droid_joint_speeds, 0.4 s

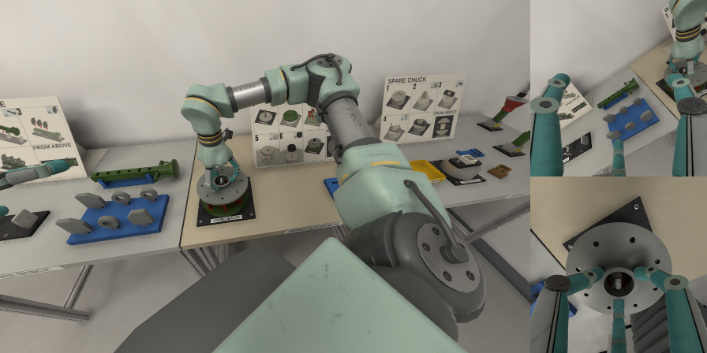R joints 107 40 -106 109 -110 97 35, 473 -190 106, 1 0 -100, -100 -4 -1, 49, tips 0 -32 146, 29 16 146, -28 17 146. L joints 93 57 -57 140 -134 79 -59, 465 124 349, 73 -56 -40, -61 -79 0, 142, tips 0 82 147, 71 -41 147, -71 -41 147. Torso joints 302. Base. Head -40 46. Camera 88 -51 518, 54 -45 -72, -64 -77 0

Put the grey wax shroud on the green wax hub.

[-0.04, -0.02, -0.02, -0.02, -0.02, -0.03, -0.03, 0.76, 0.000, 0.000, 0.000, 0.000, 0.000, 0.000, 0.000, 0.000, 0.000, 0.00, 0.00, 0.00, 0.00, 0.00, 0.00, 0.00, 0.00, 0.000, 0.000, 0.000, 0.000, 0.000, 0.000, 0.000, 0.000, 0.000, 0.000, 0.000, 0.000, 0.000, 0.00, 0.00]
